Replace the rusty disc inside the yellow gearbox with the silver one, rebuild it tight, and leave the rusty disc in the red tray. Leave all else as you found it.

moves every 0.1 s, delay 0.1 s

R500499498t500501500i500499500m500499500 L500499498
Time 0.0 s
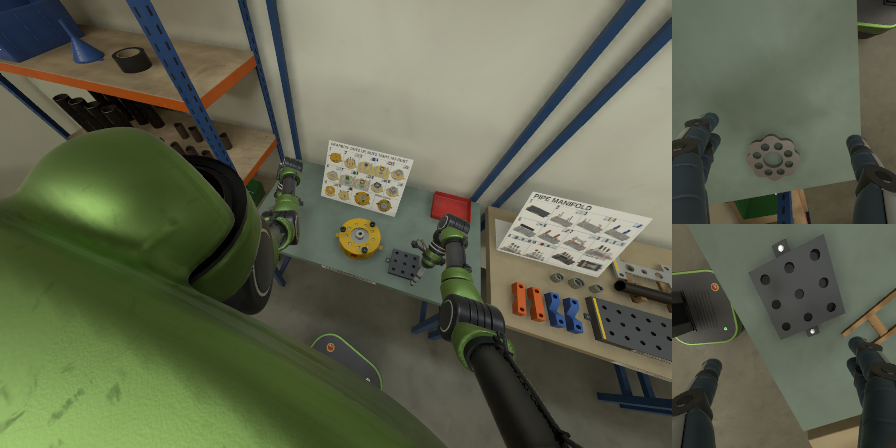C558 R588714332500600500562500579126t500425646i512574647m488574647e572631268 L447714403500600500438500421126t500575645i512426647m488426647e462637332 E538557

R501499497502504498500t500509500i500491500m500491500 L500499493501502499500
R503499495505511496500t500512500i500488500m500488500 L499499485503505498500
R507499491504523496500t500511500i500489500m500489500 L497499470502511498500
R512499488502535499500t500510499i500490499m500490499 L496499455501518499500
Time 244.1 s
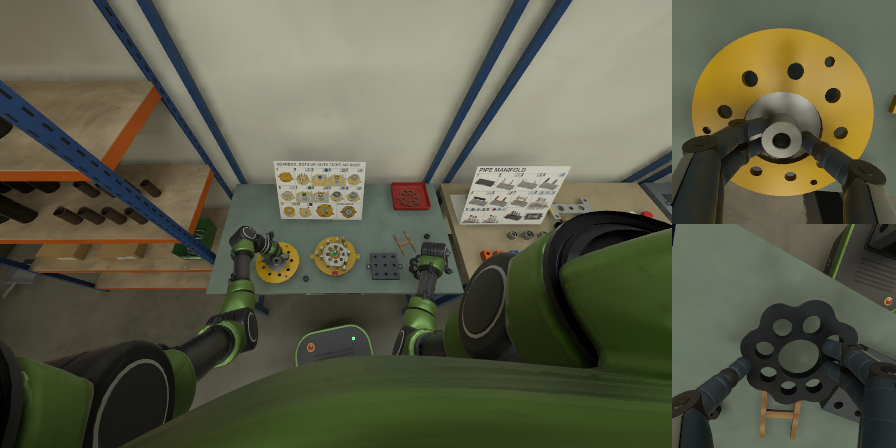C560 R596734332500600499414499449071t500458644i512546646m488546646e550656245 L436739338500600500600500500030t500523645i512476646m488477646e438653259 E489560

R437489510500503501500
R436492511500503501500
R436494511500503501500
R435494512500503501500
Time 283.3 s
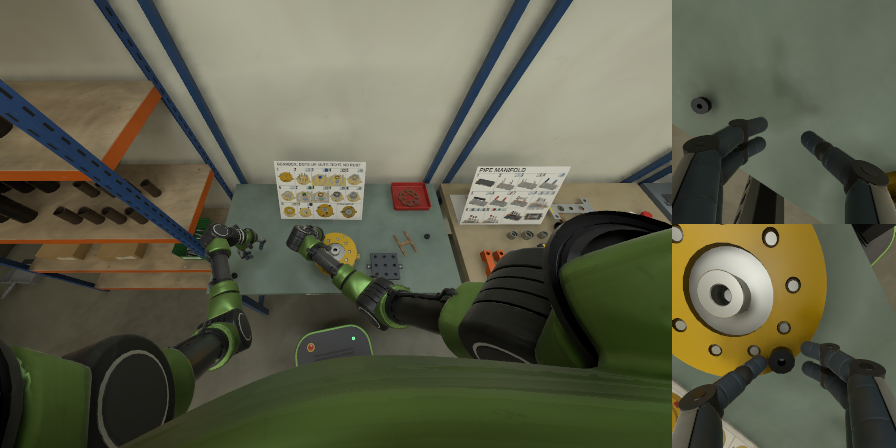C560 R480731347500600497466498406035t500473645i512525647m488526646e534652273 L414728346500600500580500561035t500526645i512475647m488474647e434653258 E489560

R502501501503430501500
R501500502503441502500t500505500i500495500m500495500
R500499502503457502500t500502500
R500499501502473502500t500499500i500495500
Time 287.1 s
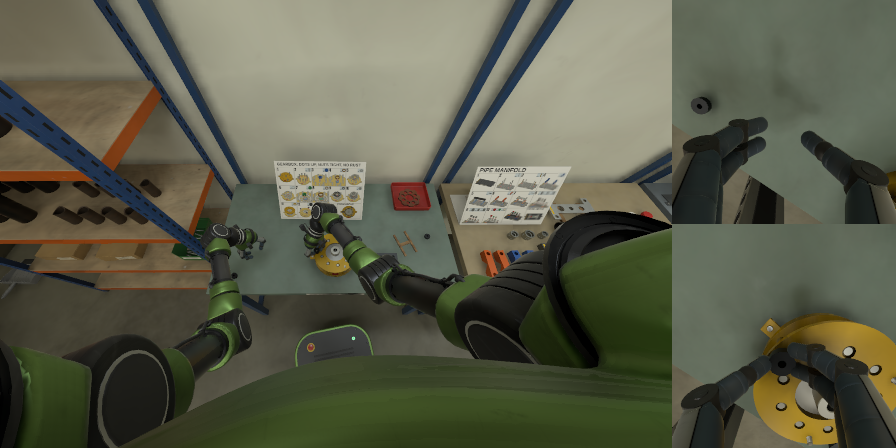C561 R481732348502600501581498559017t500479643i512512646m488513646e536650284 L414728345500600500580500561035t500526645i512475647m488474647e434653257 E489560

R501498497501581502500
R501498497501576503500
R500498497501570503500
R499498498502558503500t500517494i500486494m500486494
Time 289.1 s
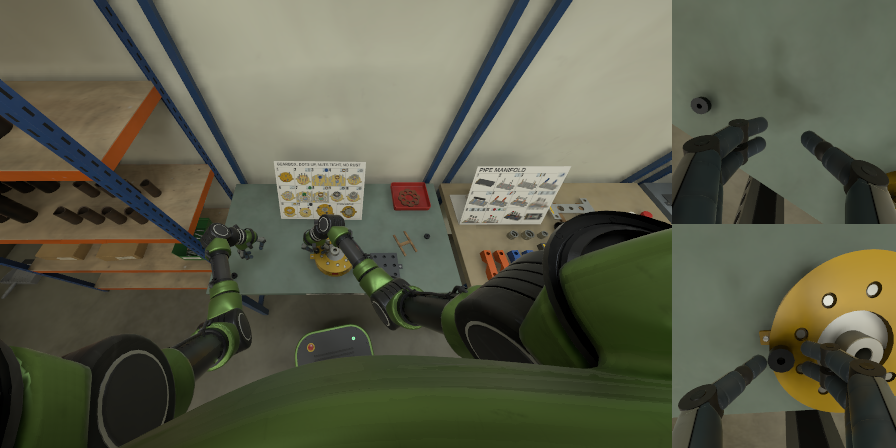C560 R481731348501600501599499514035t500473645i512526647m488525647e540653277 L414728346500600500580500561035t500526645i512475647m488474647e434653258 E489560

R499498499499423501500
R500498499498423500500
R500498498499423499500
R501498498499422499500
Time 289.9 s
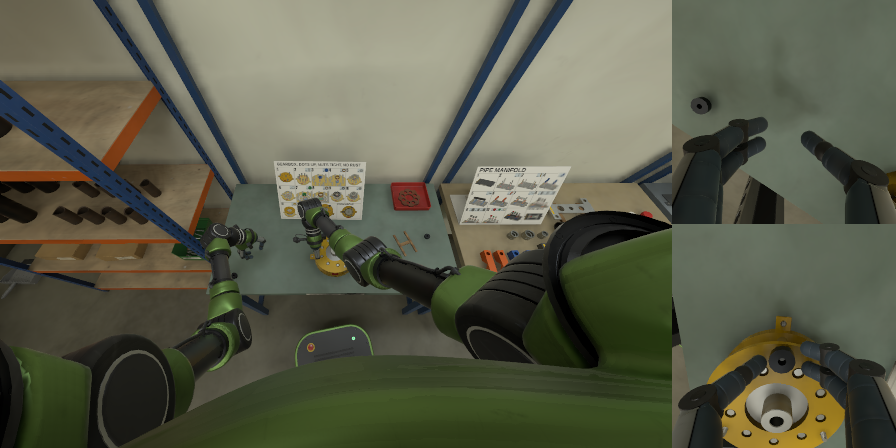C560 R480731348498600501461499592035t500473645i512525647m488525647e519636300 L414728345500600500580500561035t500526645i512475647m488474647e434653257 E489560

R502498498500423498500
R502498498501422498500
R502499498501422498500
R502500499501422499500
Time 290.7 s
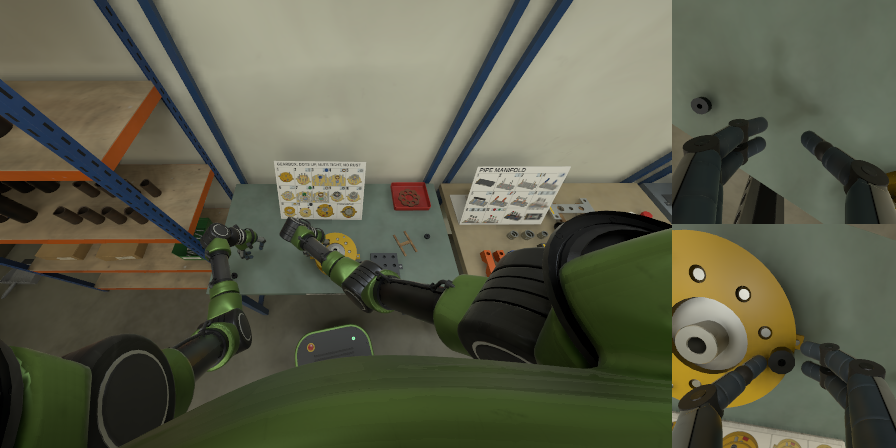C560 R480731347499600498409498458035t500473645i512525647m488525647e523646283 L414728345500600500580500561035t500526645i512475647m488474647e434653258 E489560

R502499500502467500500t500504500i500495500m500495500
R501499500502484500500t500504500i500495500m500495500
Rt500504500i500495500m500495500
Rt500499500i500495500m500495500
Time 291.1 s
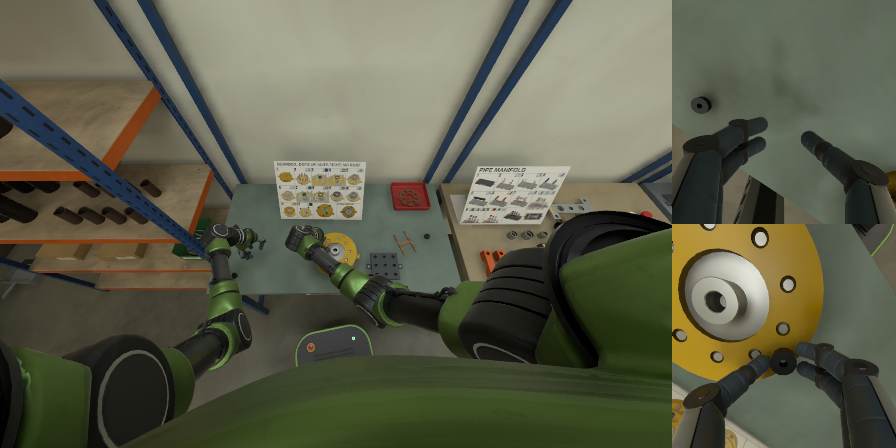C560 R480731348500600499440500420024t500478645i512519647m488519647e529651276 L414728346500600500580500561035t500526645i512475647m488474647e434653258 E489560

Rt500499500i500495500m500498500
Ri500497500m500500499
Rt500512496i500493497m500493497
R501500500500517501500t500523491i500484493m500483493
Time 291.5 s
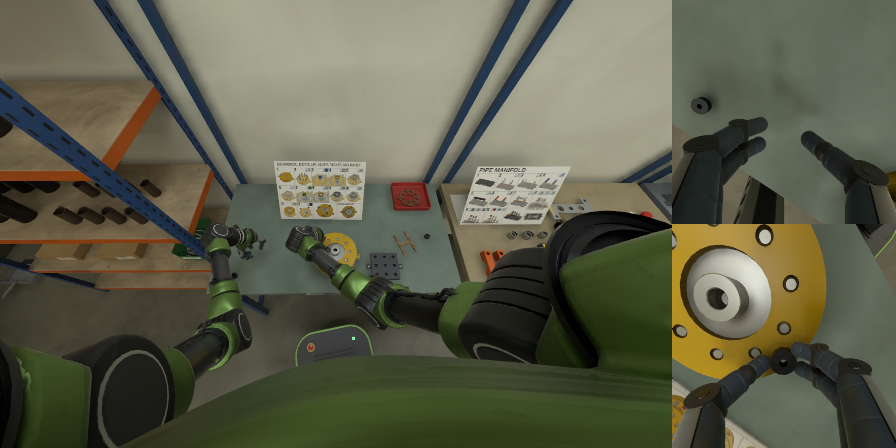C560 R480731348500600500441500420022t500477645i512516647m488517647e530651276 L414728346500600500580500561035t500526645i512475647m488474647e434653258 E489560

R500500500500541501500t500527488i500481491m500480492
R500499500500562501500i500481491m500480492
R500499500500573500500t500528486i500479490m500477490
R500499500500577499500t500530484i500476489m500475489
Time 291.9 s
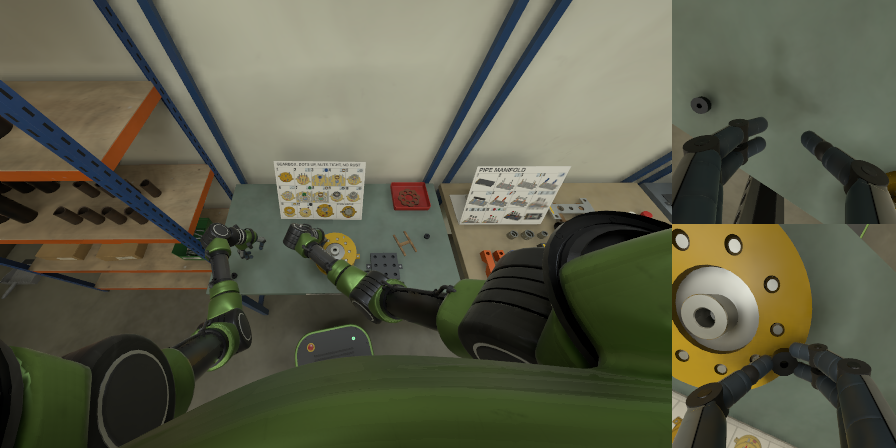C560 R480732348499600500412499453017t500481644i512514646m488516646e523646284 L413728346500600500580500561035t500526645i512475647m488474647e434653258 E489560

R500498500499578499500t500532482i500475487m500473487
R500498501499579499500
R501498501499579499500
R501498501499579499500i500476488
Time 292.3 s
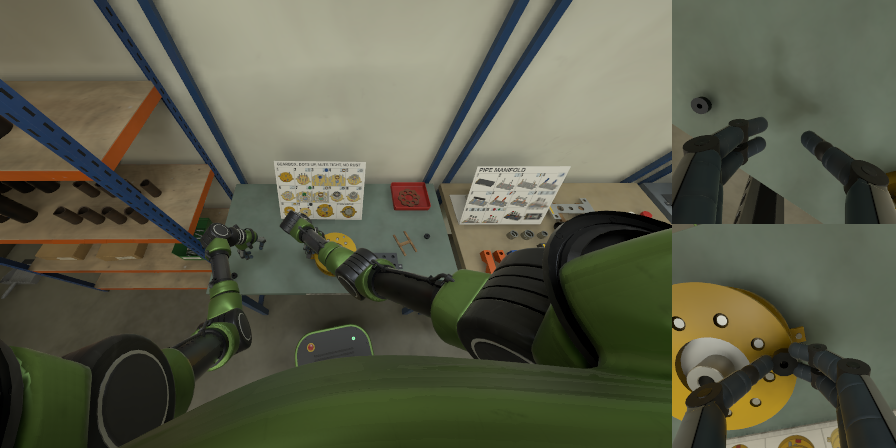C560 R480732348499600501407498536016t500481644i512513645m488515646e516638297 L414728346500600500580500561035t500526645i512475647m488474647e434653258 E489560

R502498501499579499500
R502498501499579500500
R502498500499579500500
R503498500499579501500
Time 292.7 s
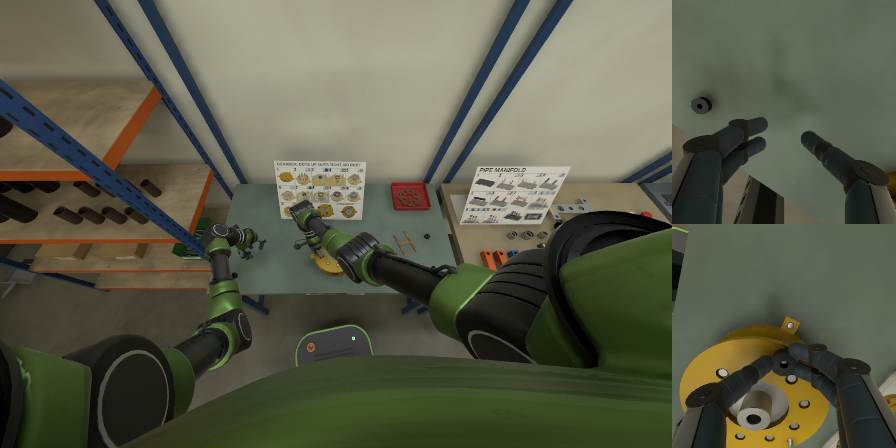C560 R480732348500600502468499595016t500481644i512513645m488515646e521637300 L414728346500600500580500561035t500526645i512475647m488474647e434653258 E489560

R503498500499579501500
R503498499499579502500
R503498499499579502500
R503498498499576502500
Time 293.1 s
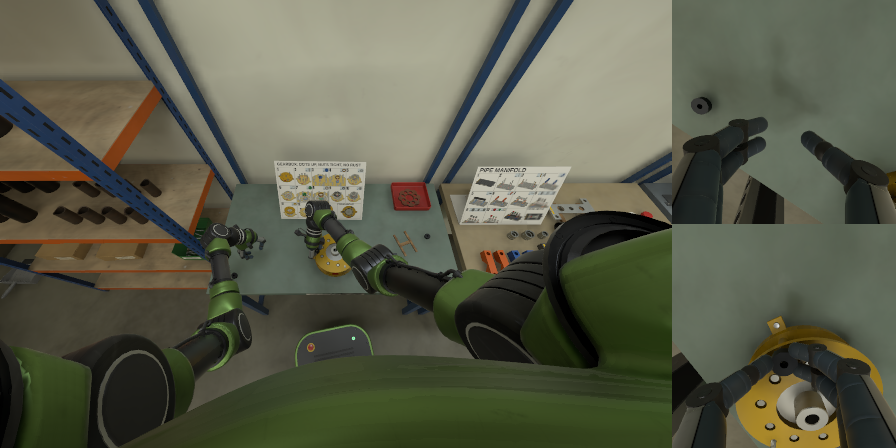C560 R480732348501600501542498591016t500481644i512513645m488515646e529644294 L414728345500600500580500561035t500526645i512475647m488474647e434653257 E489560

R503498498499570502500
R502498498500559501500
R502498498500547501500
R502498498500532501500
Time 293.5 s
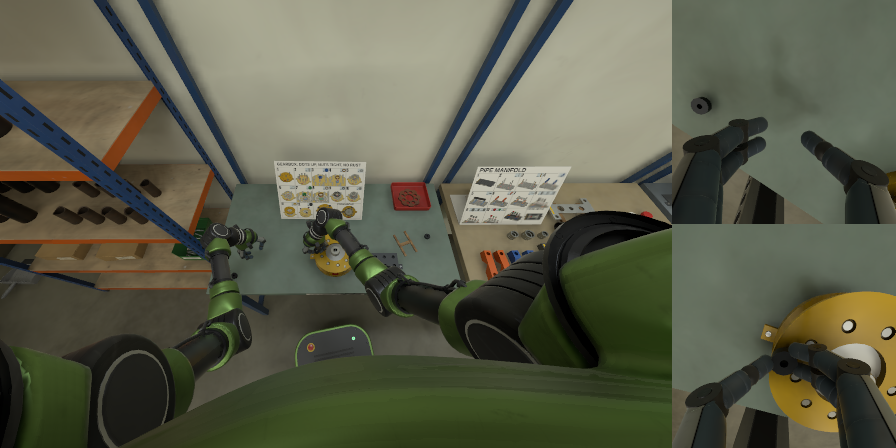C560 R480731348501600500596499529017t500481644i512512645m488516646e538652280 L414728345500600500580500561035t500526645i512475647m488474647e434653257 E489560

hold
R502499496500508501500i500480490m500471486
hold
hold
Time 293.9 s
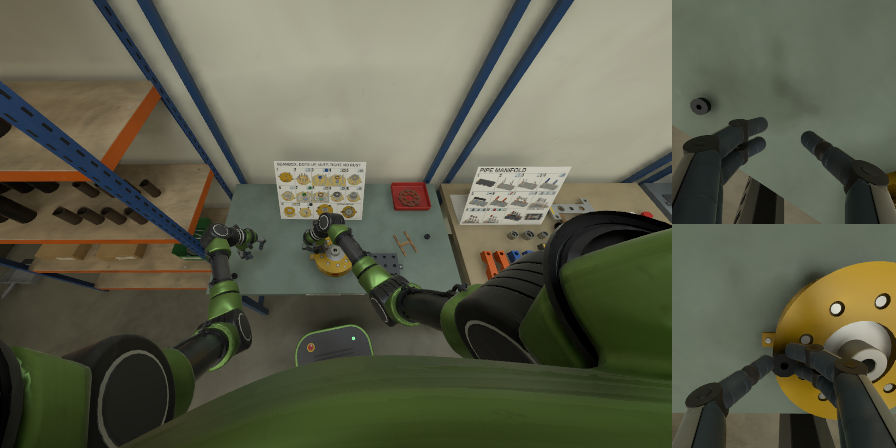C561 R480731348500600500600500510015t500481644i512510645m488517646e540652277 L414728345500600500580500561035t500526645i512475647m488474647e434653257 E489560

hold
Rt500522490i500487494m500480491 L496501495500498500500
R502497495t500505499i500497499m500495499 L489504490500496500500
R502489495t500499500i500501500m500501500 L479509481500492500500
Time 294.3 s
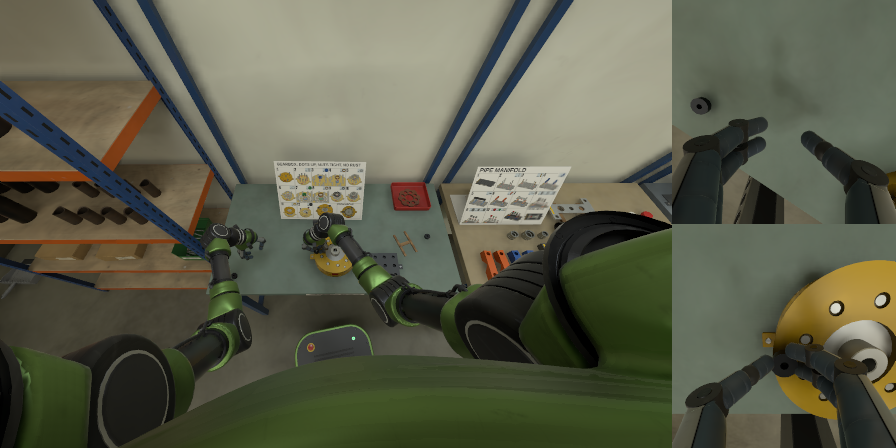C561 R480731348500600500600500509016t500481644i512510645m488517646e540653277 L413728345500600500579500561035t500526645i512475647m488474647e434653256 E489560

R502480495t500498500i500502500m500502500 L470513474500489500500
R502474496t500498499i500502499m500503499 L462517467500486501500
R501475497t500495500i500506500m500507500 L456520463500484501500
R501483499t500495501i500511501 L455521463500484501500
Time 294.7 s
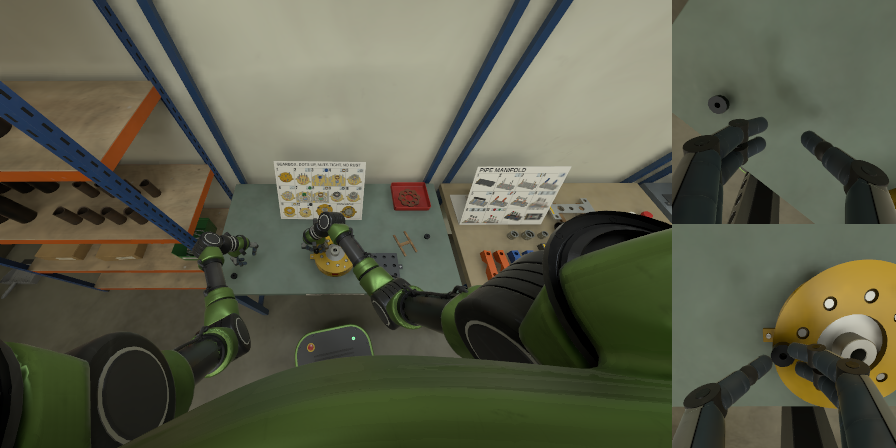C560 R480726348500600500600500508021t500478644i512513645m488519646e541653275 L403733337500600500571500571035t500526645i512475647m488474647e433654252 E489560

R500491500t500497501i500511501 L458520467500485500500
Rt500498501 L467516473500488500500
L476511480500491501500
Rm500501500 L487506487
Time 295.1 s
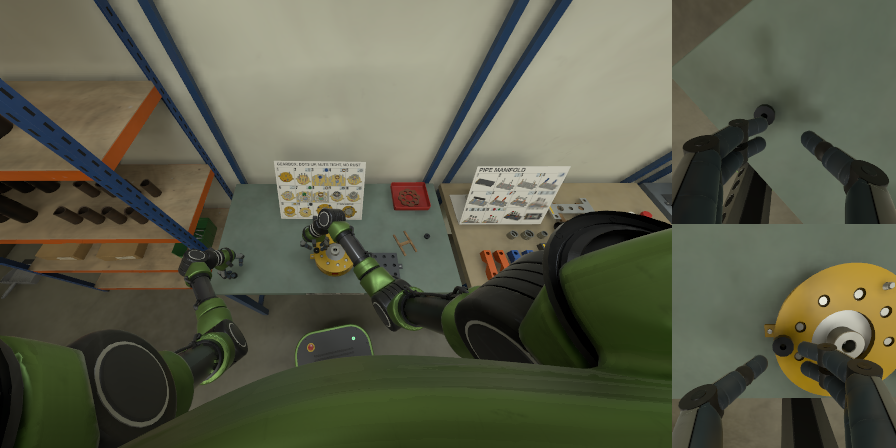C560 R481723348500600500600500508033t500474645i512524646m488525647e541653275 L390739327501600500559499581035t500526645i512475647m488474647e431654250 E489560

Ri500501500 L494502493
hold
hold
R501499500
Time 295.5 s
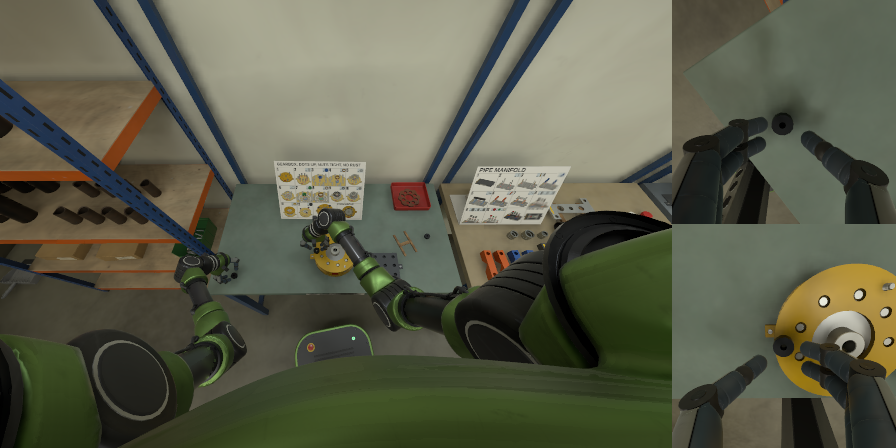C560 R480723348500600500600500508034t500474645i512525646m488525647e541653275 L387740325500600500556500583035t500526645i512475647m488474647e431654250 E489560

hold
hold
L501507499
L501514499
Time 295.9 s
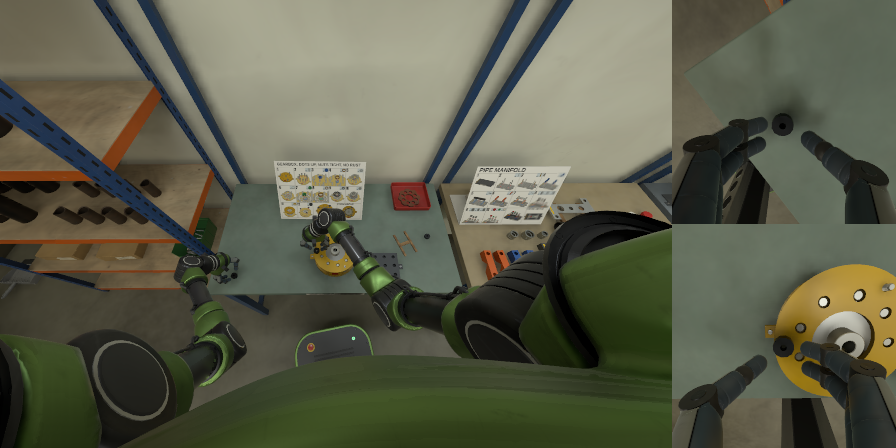C560 R481723348500600500600500508034t500474645i512525646m488525647e541653275 L387741325500600500556500583035t500526645i512475647m488474647e431654250 E489560

L501520499
L501520500
L501514500500499500500
hold
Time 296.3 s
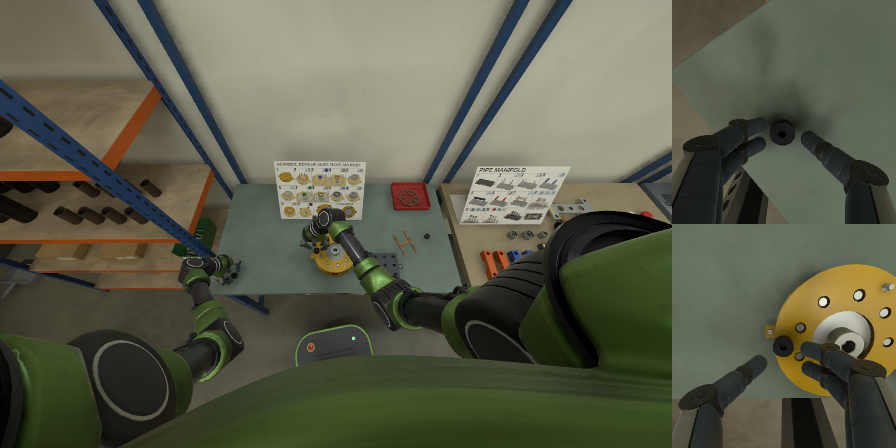C560 R481723348500600500600500508034t500474645i512525646m488525647e541653275 L387747325500600500556500583035t500526645i512475647m488474647e429653252 E489560

L501502499
Lt500496500i500505500m500505500
Lt500495500m500506500
Lt500495500i500506500m500506500
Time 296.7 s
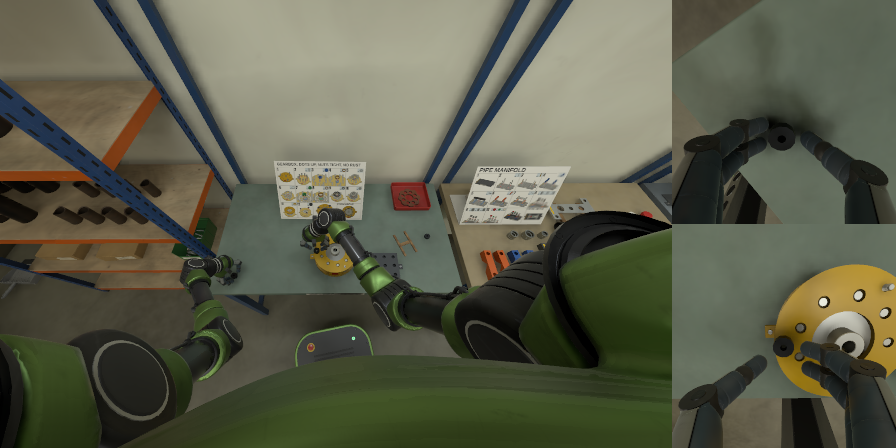C560 R480723348500600500600500508034t500474645i512525646m488525647e541653275 L387748325500600500556500583029t500524645i512478647m488477647e429653252 E489560

Lt500495500i500506500m500506500
Lt500495500i500506500m500506500
L501499499t500495500i500506500m500506500
Lt500494498i500505498m500505498
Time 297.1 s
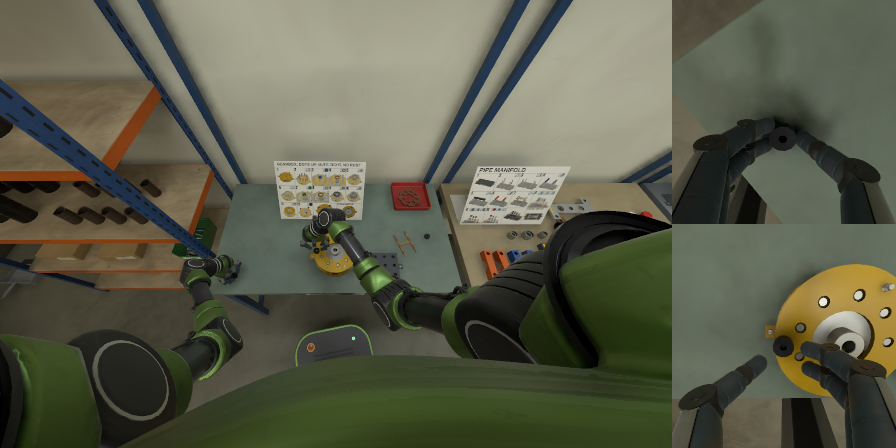C560 R481723348500600500600500508034t500474645i512525646m488525647e541653275 L387748325500600500556500583020t500520646i512482647m488482648e429653252 E489560

Lt500481491i500515493m500515493
Lt500469483i500525488m500525488
Lt500467480i500527486m500528486
Li500528486
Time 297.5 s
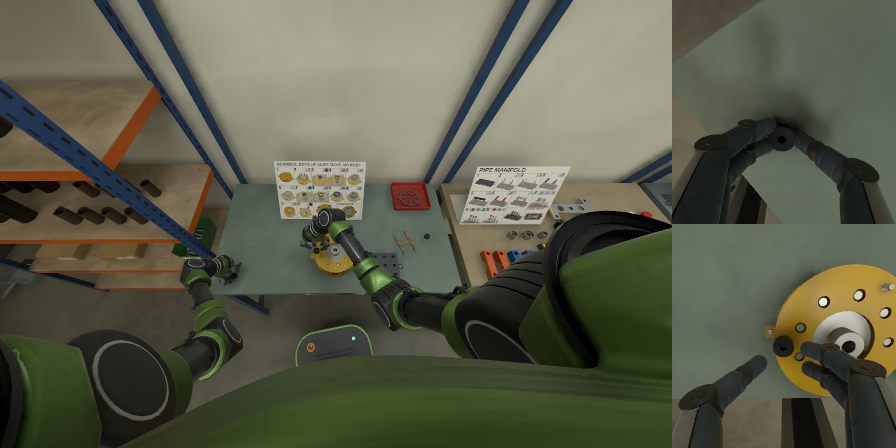C560 R481723348500600500600500508034t500474645i512525646m488525647e541653275 L387748325500600500556500583016t500517644i512483646m488483646e429653252 E489560

Lt500469482
Lm500529486
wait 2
R510500502500503500500 L501491499
R521501505500505500500 L503481499
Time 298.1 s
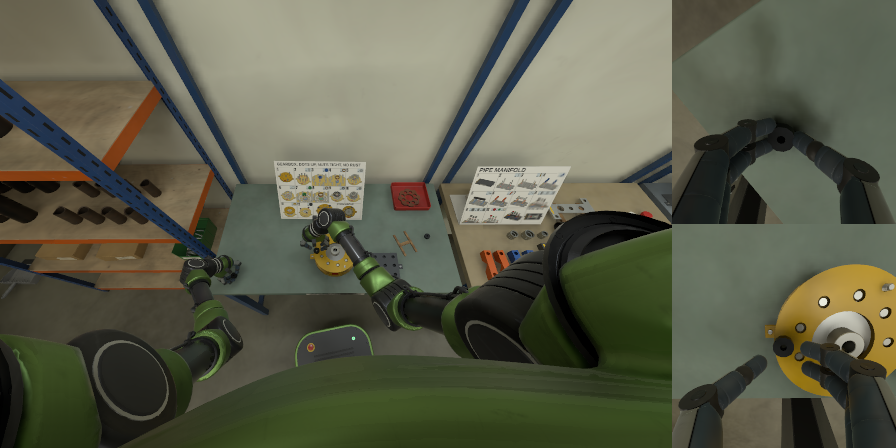C560 R481723348500600500600500508034t500474645i512525646m488525647e541653275 L387748325500600500556500583016t500516644i512483646m488483646e429653252 E489560

R540503511500510500500 L511468500500501500500
R555504516500514500500 L523460501
R568505520500517500500 L543461501500502500500
R574505522501519500500 L560468502499503500500
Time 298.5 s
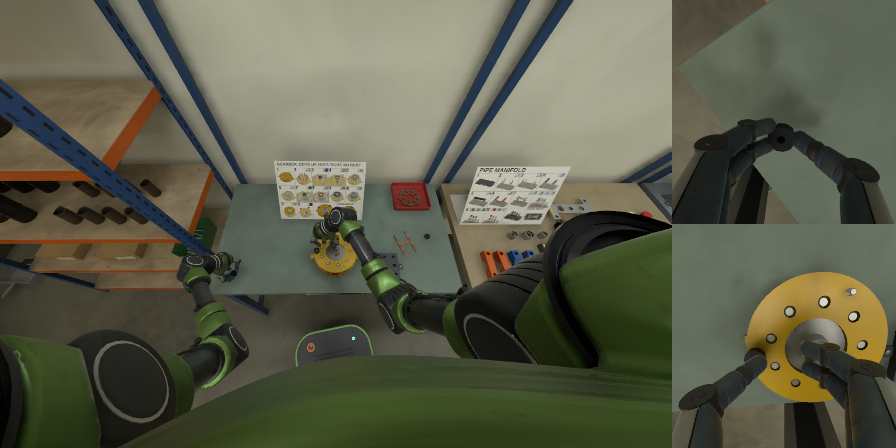C560 R493724352500600500600500497035t500474645i512525646m488525647e545654273 L391738325500600500556500583016t500516644i512483646m488483646e433655248 E489560

R577506522501520500500 L573479502499504500500
R578505523501520499500 L578487503499504500500
R578505523500520499500 L580492502500504500500
R578505523500520499500 L580494503500504500500
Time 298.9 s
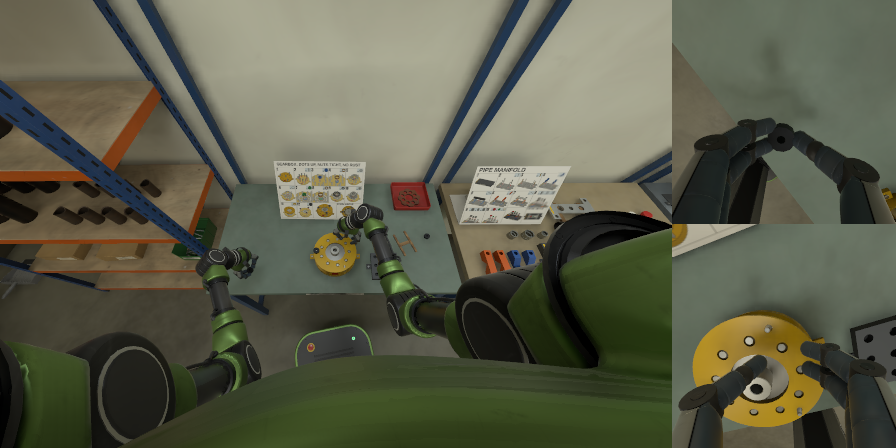C560 R520726360499600500596501472035t500474645i512525646m488525647e550655271 L416731327499600499560502580016t500516644i512483646m488483646e443657237 E489560

R575505523500519499500 L580495503500504500500t500470484i500529486
R571505521500518499500 L580495503500504500500
R559504517500515499500 L581496503500503500500
R544503513500512499500 L581496502500503500500
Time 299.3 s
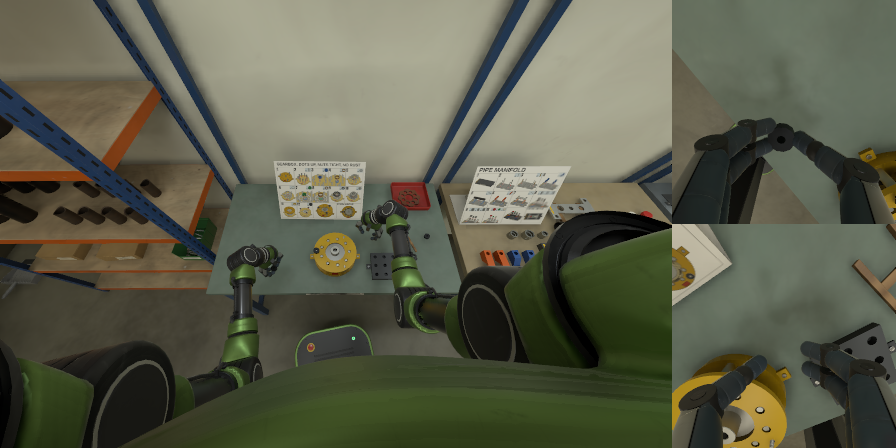C560 R543728367499600500588501453035t500474645i512525646m488525647e554654275 L442730328498600498563503577016t500516644i512483646m488483646e445657231 E489560

R526501507 L581496503500504500500
L580495503500504499500
R504499501 L580495503500504499500
L580496503500504499500
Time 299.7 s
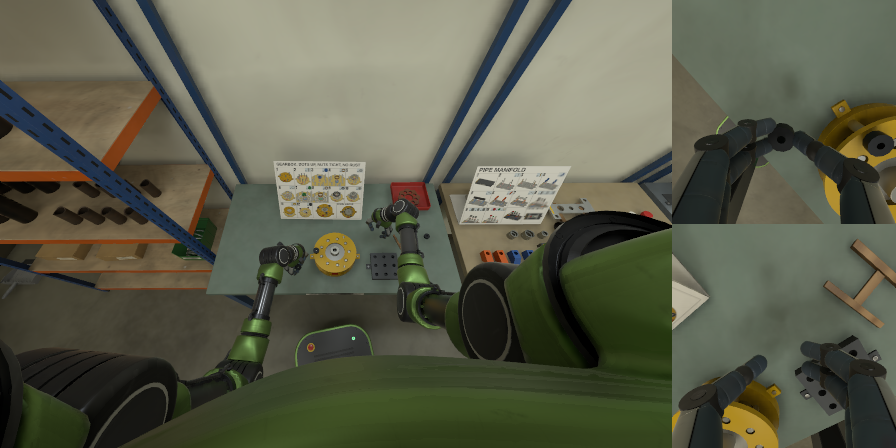C560 R550728369500600500586500448035t500474645i512525646m488525647e555654276 L465729329497600498566504575016t500516644i512483646m488483646e444657232 E489560

L581496503499504500500
L581495504499504500500
L578495503
L573495502500503499500
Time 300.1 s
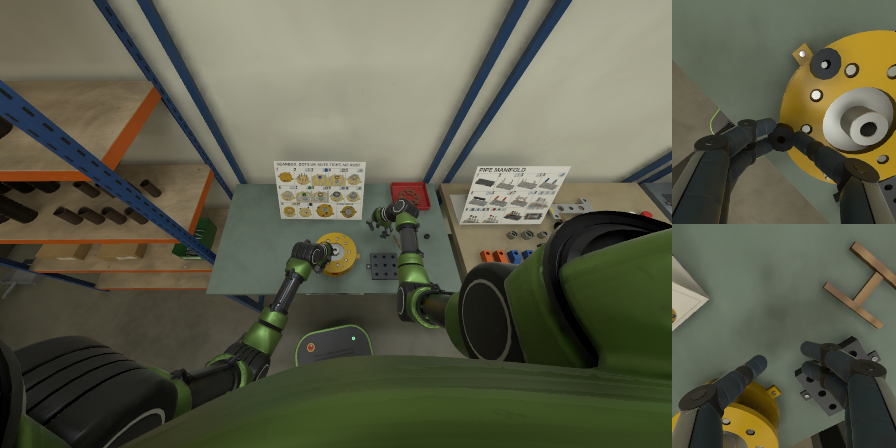C560 R550728369500600500585500448035t500474645i512525646m488525647e556654276 L491728330496600497569505572016t500516644i512483646m488483646e446657239 E489560

L559496501500503499500
L544497500
L526498500
hold
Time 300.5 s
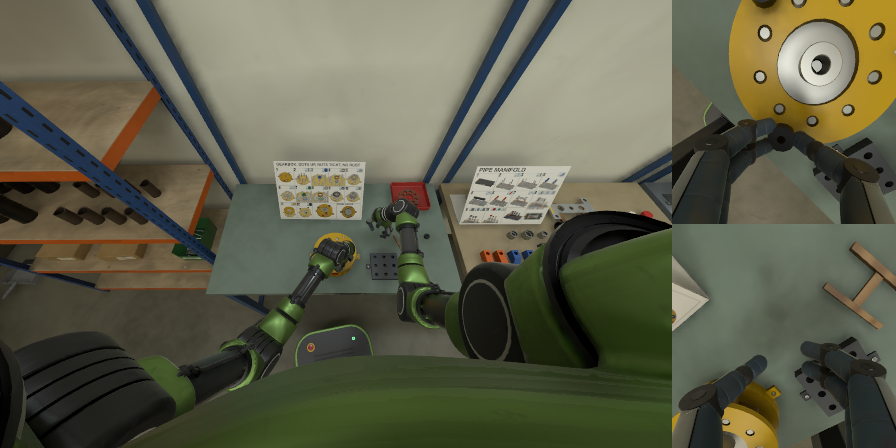C560 R550728369500600500585500448035t500474645i512525646m488525647e555654276 L509727330496600497571505570016t500516644i512483646m488483646e452655247 E489560

hold
hold
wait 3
R499499499 L498499499
R498499498
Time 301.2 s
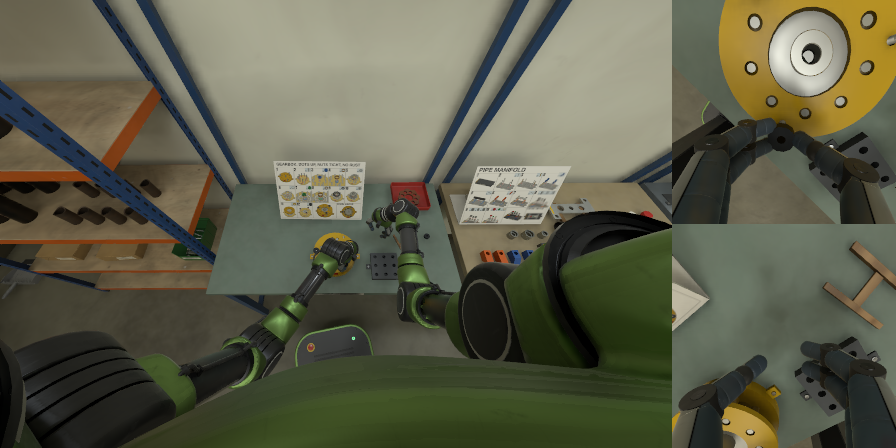C560 R550728369500600500585500448035t500474645i512525646m488525647e555654276 L511727330497600497571504570016t500516644i512483646m488483646e454655248 E489560

hold
L498499499
hold
hold
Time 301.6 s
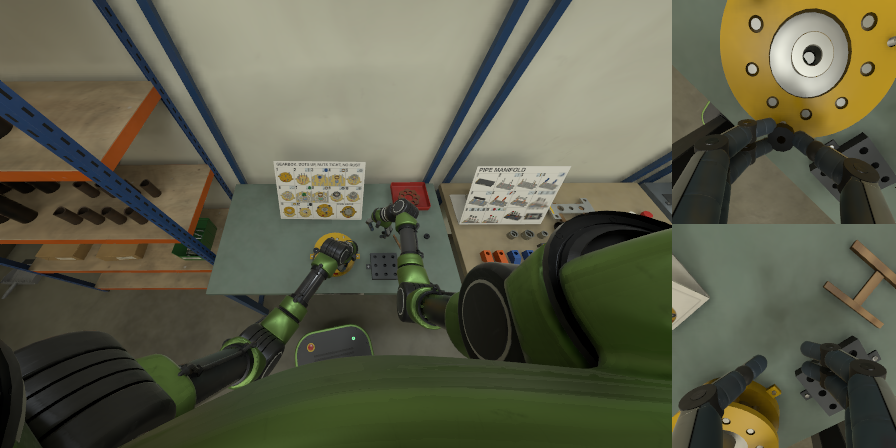C560 R549728369500600500585500448035t500474645i512525646m488525647e555654276 L511727330497600497571504570016t500516644i512483646m488483646e454655248 E489560

hold
L500504498t500471485i500529485m500529485
L500508498
L500511498
L500511499
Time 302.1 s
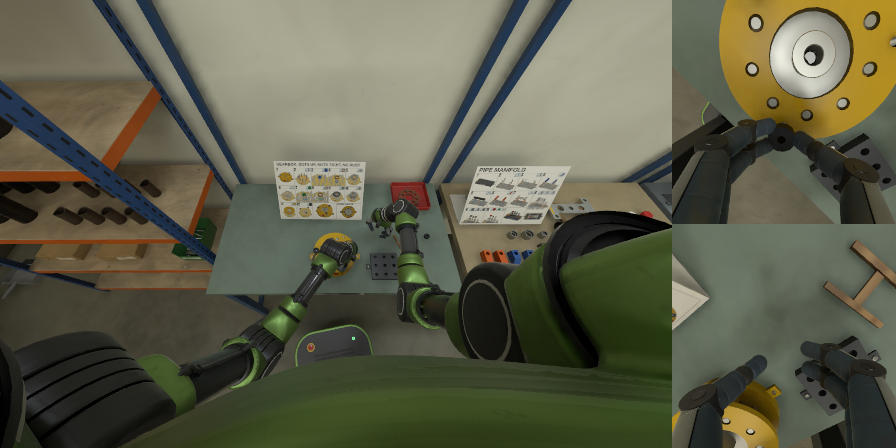C560 R549728369500600500585500448035t500474645i512525646m488525647e555654276 L511728330497600497571505570016t500517644i512484646m488483646e454655248 E489560

L500508499
hold
hold
hold
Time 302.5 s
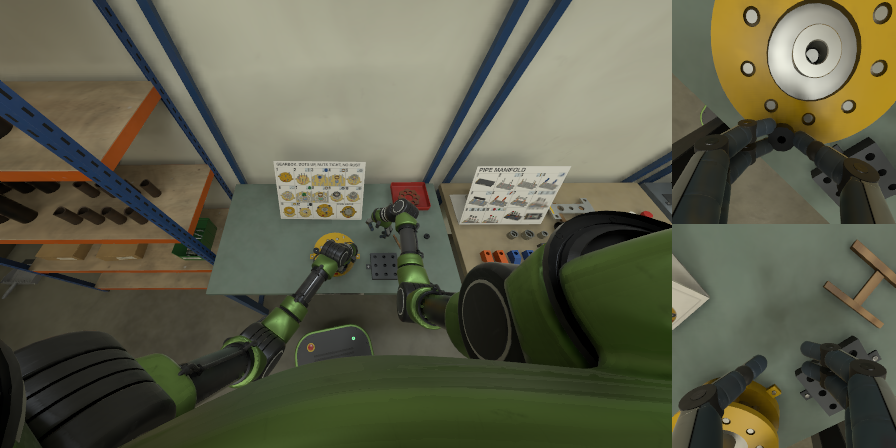C560 R550728369500600500586500448035t500474645i512525646m488525647e555654276 L511731330497600497571505570016t500517644i512484646m488483646e454655249 E489560

L500500498500519500500
L500500498501539500500
L500500498501556499500
L499499498500568498500
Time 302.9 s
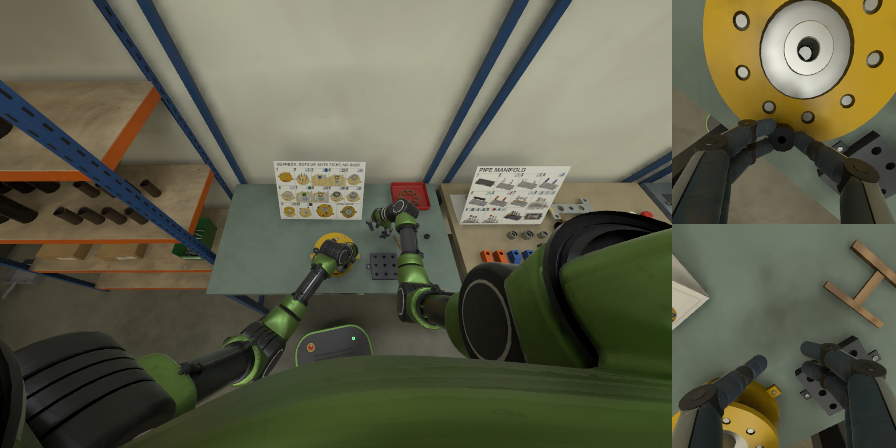C560 R549728369500600500585500448035t500474645i512525646m488525647e555654276 L511731330495600498586505551016t500517644i512484646m488484646e454655251 E489560

L499499498500575497500
L499499498499579496500
L499499499499580496500
L499499499498580497500
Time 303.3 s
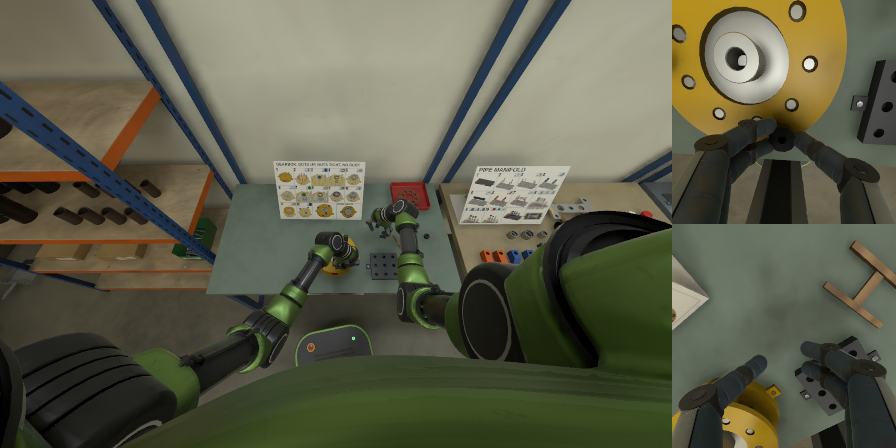C560 R549728369500600500585500448035t500474645i512525646m488525647e555654276 L511731330496600501598504483016t500517644i512484646m488484646e457653258 E489560

L499498499498581498500
L499498499498581499500
L499498499498581500500
L499498499498580501500
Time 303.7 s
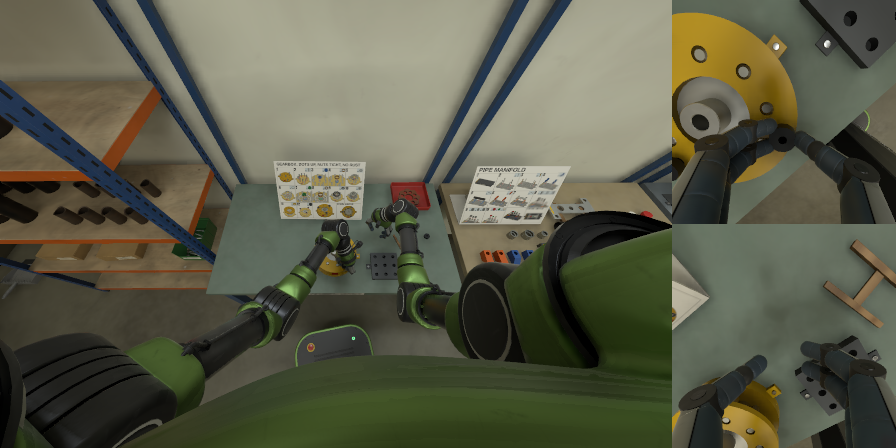C560 R549728369500600500585500448035t500474645i512525646m488525647e555654276 L511731330500600502538502408016t500518644i512484646m488484646e467645274 E489560

L500498499499580501500
L500498499499581502500
L500498499500581502500
L500498499500581502500
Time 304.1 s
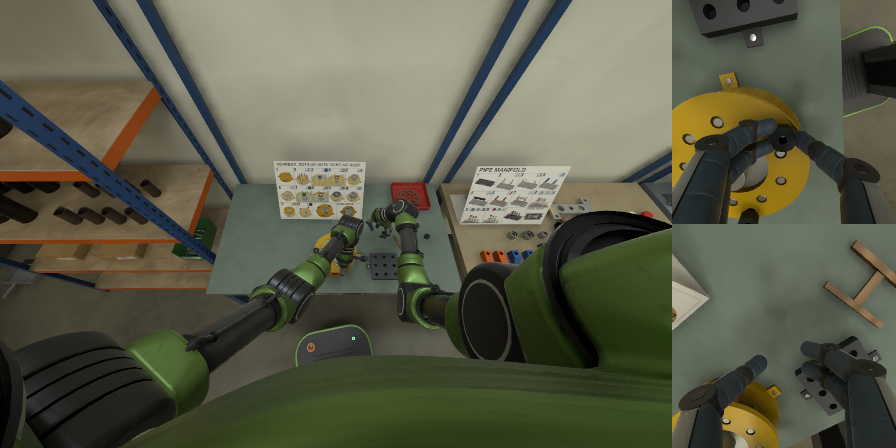C560 R549728369500600500586500448035t500474645i512525646m488525647e555654276 L511731329501600501462501407016t500518644i512485646m488484646e473640279 E489560

L500499499500581502500
L500499499500581501500t500469483m500527487
L500499499501581501500
L500499499501581501500
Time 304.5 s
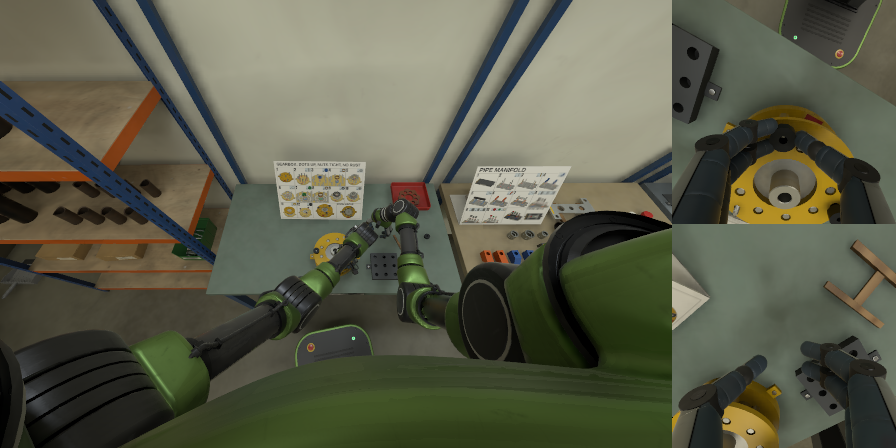C560 R550728369500600500586500448035t500474645i512525646m488525647e555654275 L511731329501600499404501471016t500518645i512485646m488485646e476642272 E489560

L500499499502581501500
L500499499502582501500
L500499499502582500500
L500499499502582500500
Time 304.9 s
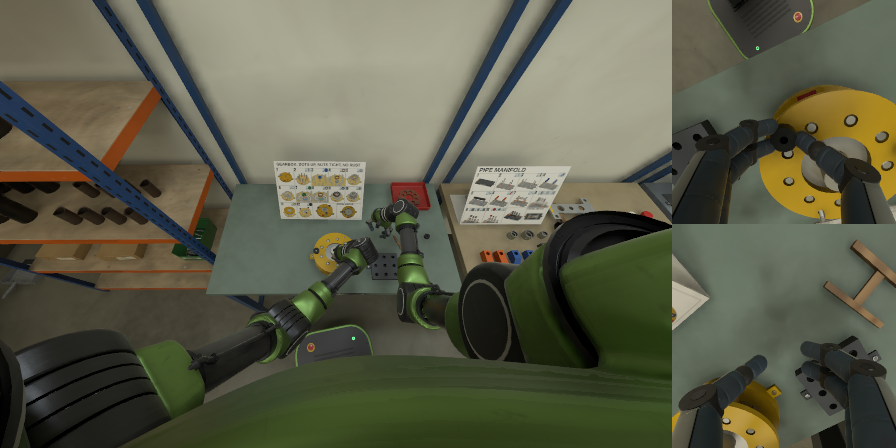C560 R550728369500600500586500448035t500474645i512525646m488525647e555654276 L511731329501600498418502557016t500519645i512485645m488485645e468650260 E489560

L500499499502579500500
L500498499503573499500t500467483i500526487
L500499499503566499500t500472486i500522489m500522490
L500499499503551499500t500488495i500510496m500510496
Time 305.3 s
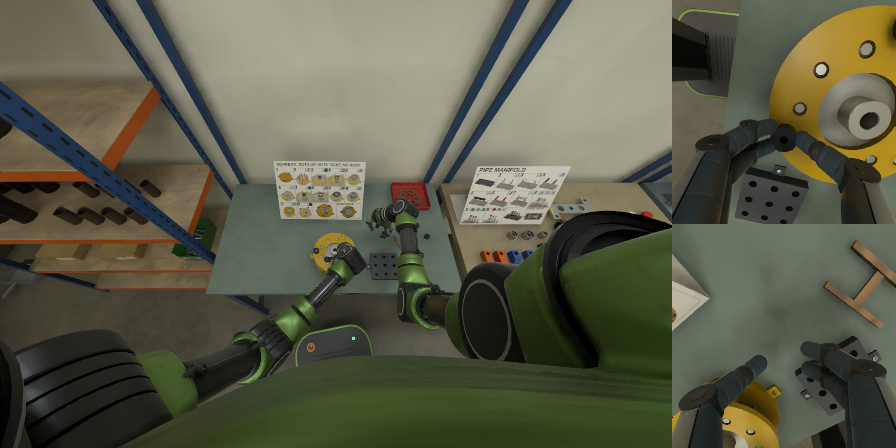C560 R550728369500600500585500448035t500474645i512525646m488525647e555654275 L511731329499600498491502600016t500519645i512485646m488485645e458654249 E489560

L500498499502535499500t500501500i500499500m500499500
L500498499501519499500t500502500i500498500m500498500
Lt500502500i500497500m500497500
L500499500t500503500i500497500m500496500
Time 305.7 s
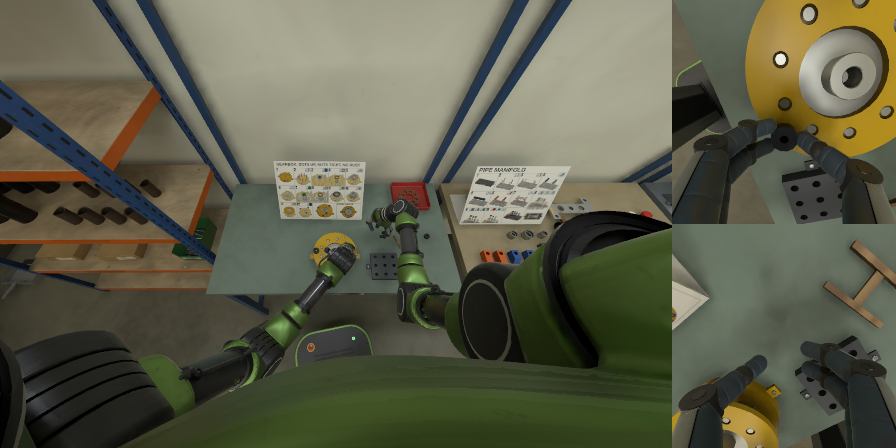C560 R550728369500600500585500448035t500474645i512525646m488525647e555654276 L511731330499600500539501592022t500522645i512483646m488483646e454655246 E489560

Lt500505500i500492500m500493500
Lt500505500m500493500
Lt500502501m500495501
L499499499501493499500
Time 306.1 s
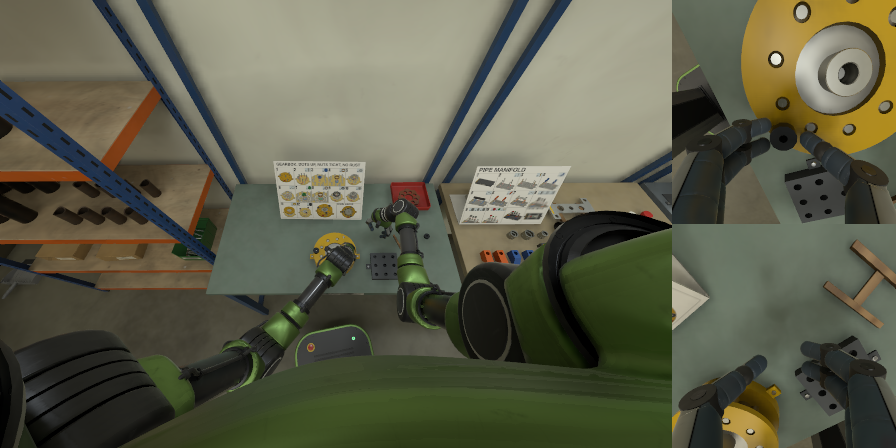C560 R549728369500600500586500448035t500474645i512525646m488525647e555654276 L511731330499600500540501592033t500527645i512476646m488477646e453655246 E489560

L499498498500477500500i500499501
L500498498500461500500m500499500
L500497499500446500500
L501497500501434500500
